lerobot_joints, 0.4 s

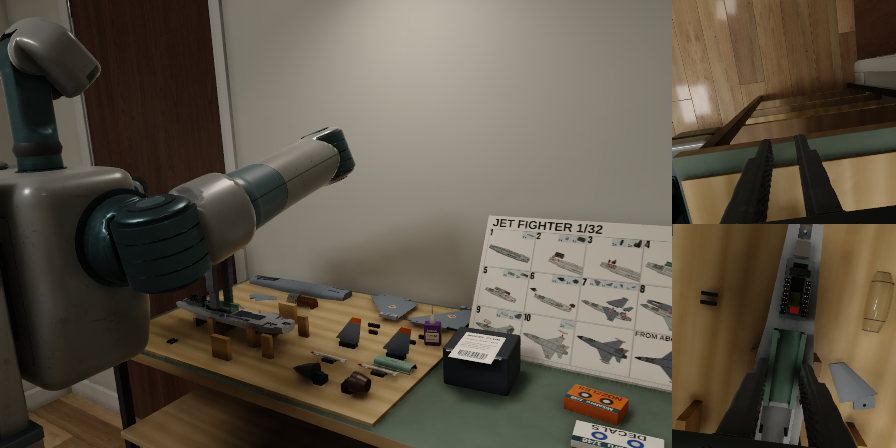R joints 101 -1 -105 97 -81 72 6, 494 140 886, 0 3 -100, 100 1 0, 33. L joints 111 71 -119 117 -88 79 -47, 496 434 888, 0 0 -100, 100 0 0, 24. Torso joints 648. Base. Camera -350 -816 1315, 80 57 -20, 57 -82 -6
{"right_j1.pos": 100.6, "right_j2.pos": -1.3, "right_j3.pos": -104.6, "right_j4.pos": 97.3, "right_j5.pos": -81.4, "right_j6.pos": 72.2, "right_j7.pos": 5.7, "right_grip.pos": 26, "left_j1.pos": 111.5, "left_j2.pos": 71.5, "left_j3.pos": -118.6, "left_j4.pos": 116.9, "left_j5.pos": -87.9, "left_j6.pos": 79.4, "left_j7.pos": -46.7, "left_grip.pos": 19, "t1.pos": 647.9, "forward.pos": 0.0, "left.pos": 0.0, "turn_left.pos": 0.0}

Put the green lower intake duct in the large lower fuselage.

{"right_j1.pos": 100.6, "right_j2.pos": -2.6, "right_j3.pos": -105.1, "right_j4.pos": 95.9, "right_j5.pos": -80.8, "right_j6.pos": 73.5, "right_j7.pos": 5.4, "right_grip.pos": 22, "left_j1.pos": 111.5, "left_j2.pos": 71.5, "left_j3.pos": -118.6, "left_j4.pos": 116.9, "left_j5.pos": -87.9, "left_j6.pos": 79.4, "left_j7.pos": -46.7, "left_grip.pos": 19, "t1.pos": 647.8, "forward.pos": 0.0, "left.pos": -0.1, "turn_left.pos": 0.0}
